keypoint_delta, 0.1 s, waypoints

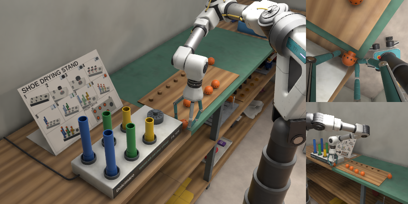R 165 892 1063, -4 100 -7, 82 0 -57, 40, tips 0 -63 200, 7 4 199, -7 5 200. Base. Camera 1742, 1 58 81, 100 -1 0

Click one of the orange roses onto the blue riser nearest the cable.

R499500500508500495493500506t500504500i496498500m504497500 B500500500
